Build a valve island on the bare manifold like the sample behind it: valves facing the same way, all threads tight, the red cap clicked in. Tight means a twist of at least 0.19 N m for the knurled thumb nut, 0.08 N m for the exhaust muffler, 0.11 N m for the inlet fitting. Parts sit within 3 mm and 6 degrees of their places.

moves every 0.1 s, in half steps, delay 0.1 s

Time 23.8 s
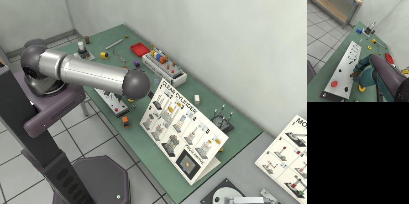C548 R451731470498600504445496583007t515535624i524557625m506558625r490543556l478542551e486622383

Re500500502
hold
hold
hold
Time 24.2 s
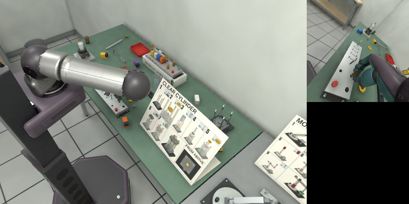C548 R450731470497600504444495583007t515535624i524557625m506558625r490543556l478542551e486622383

hold
R498500500502500496500
R498502500501500494500
R496504498501500494500
R498506498
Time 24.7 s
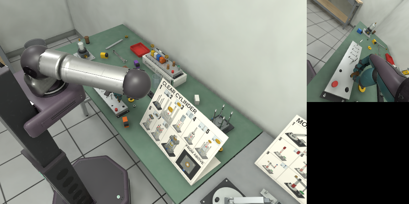C548 R450731470499600504444496583007t515535624i524557625m506558625r490543556l478542551e487621384

R498506498
R498506500502502498500
R498504500500512498500
R496504500500524500500
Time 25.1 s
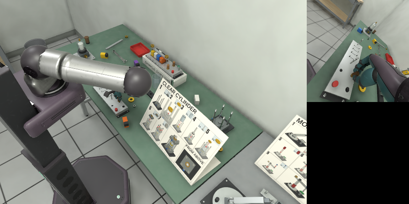C548 R450733470500600505446496584007t515535624i524557625m506558625r490543556l478542551e487620386

R496502500500538500500
R496502498500550500500
R498500498500556500500
R502500500500554498500t501514495i498493497
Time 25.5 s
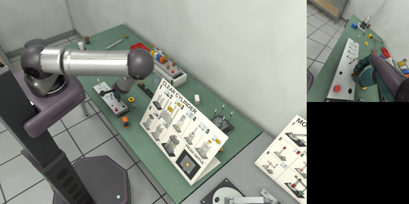C548 R450733470501600504462496593007t515535624i524557625m506558625r490543556l478542551e489612397

R504502498500540498500t501516495i498492497m499492497
Rt501518494m499491496
Ri498492497
R498502498t501512496i499494498m500493497
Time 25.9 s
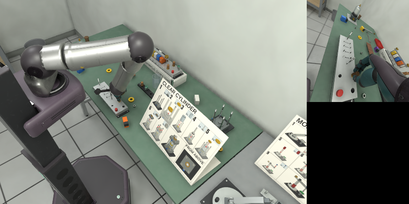C548 R450733470502600504482496598007t515535624i523557625m506557626r490543556l478542551e489606412

hold
hold
Rt501513496
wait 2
R498500500
R498502500
hold
R498502500500502500500
R498502500500512500500t501515496i498494498
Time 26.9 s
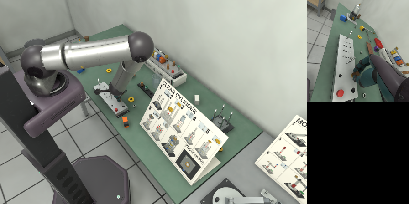C548 R450734470502600504483497598007t515534624i524556625m506557625r490543556l478542551e489606412

R498500500500526500500t501516494i498493497m500492496
R498500500500548500500t502518494i498492497
R498500502500570500500
R498500502500600500500i499493497e497548549
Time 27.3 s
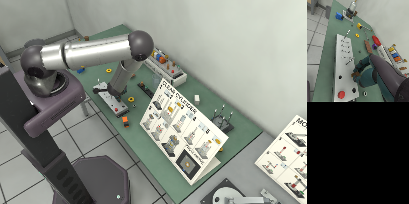C548 R450734470502600504494496600007t514534625i523555625m506557625r490543556l478542551e488606415

R498500502500626498500
R498502500498642498500e498610534
R500502498496650498500t504520493i499496498
R500502498496652498500e487646513
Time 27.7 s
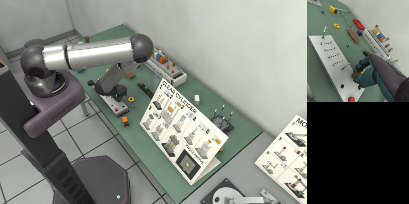C548 R450734471503600503550496586007t513533625i523553624m506556625r490543556l478542551e488615422

R498500496496654498500
R498500496496654498500
R498502496496654498500t506520494i499496499e467612532
R498502496496654500500e469558562
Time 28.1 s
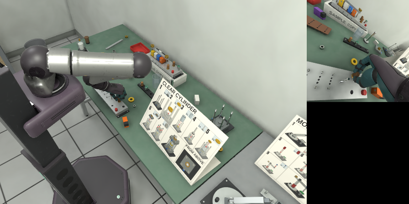C548 R450734471503600499597497523007t513534624i523554624m506557625r490543556l478542551e486637423

R498500498496654500500e477506581
R498500498498656500500i498493497m499491496e483468584
R500500500498656498500e491462561
R500500500498658498500
